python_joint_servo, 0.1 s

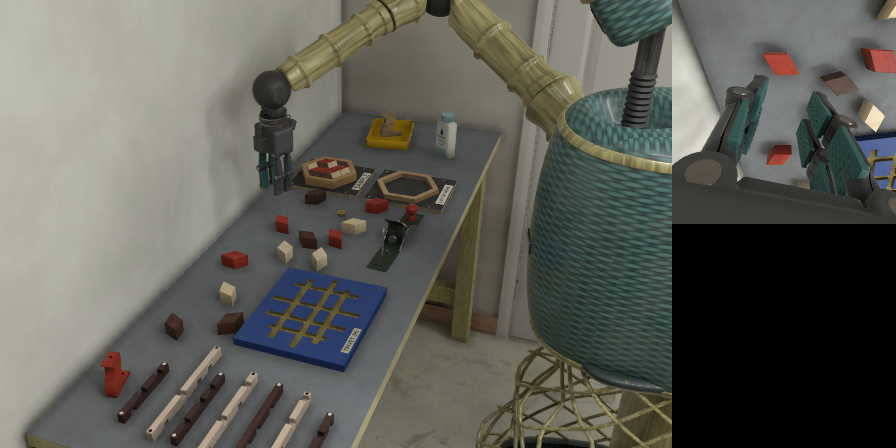R joints 129 39 44 99 -63 -68 -10, 772 -250 146, 1 0 -100, -79 61 -1, 40. Torso joints 556. Base. Camera 375 1289 957, 14 -85 -51, -99 -16 -1
arm.servo_j([2.244, 0.686, 0.761, 1.730, -1.096, -1.187, -0.176])
arm.gripper.move(0.040)
torso.move(0.556)
base.move(0.000, 0.000, 0.000)

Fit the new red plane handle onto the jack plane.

arm.servo_j([2.246, 0.687, 0.760, 1.733, -1.097, -1.186, -0.174])
base.move(0.000, 0.000, 0.118)
